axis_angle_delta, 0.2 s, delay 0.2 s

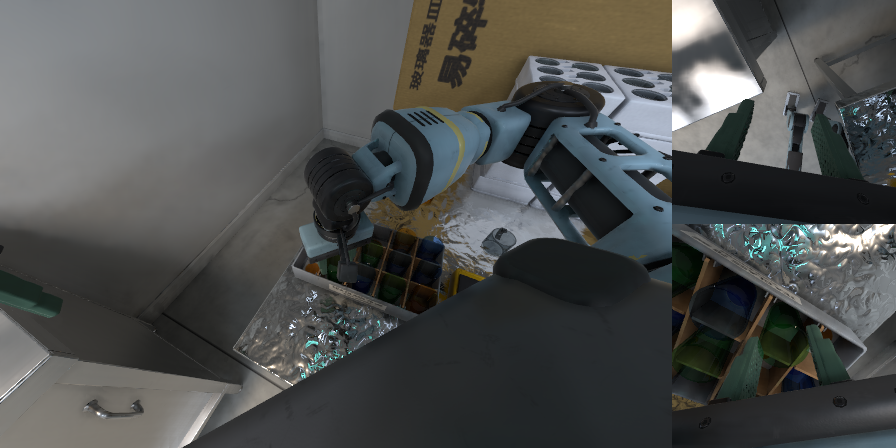R 398 -126 76, 1 1 -100, 6 100 1, 44. L 419 257 221, -1 1 -100, 2 -100 -1, 57. Base. Head -26 52. Camera 204 -33 475, 56 -27 -79, -43 -90 0

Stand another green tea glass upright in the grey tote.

right position: 0.0 0.0 -0.2; rotation: 0.00 0.00 1.00 0.5; gripper: 5.7
left position: 0.0 0.0 0.0
